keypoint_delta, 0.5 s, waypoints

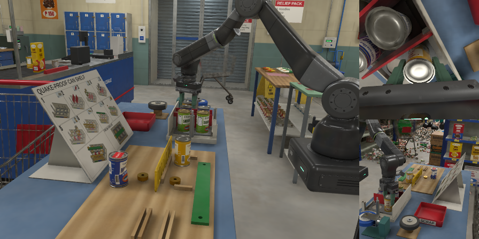R 49 332 1281, 0 100 0, -82 0 57, 52. Base. Camera 419, 1 29 96, 100 -4 0

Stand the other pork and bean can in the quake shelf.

R500491500512500492487500509 B500500500
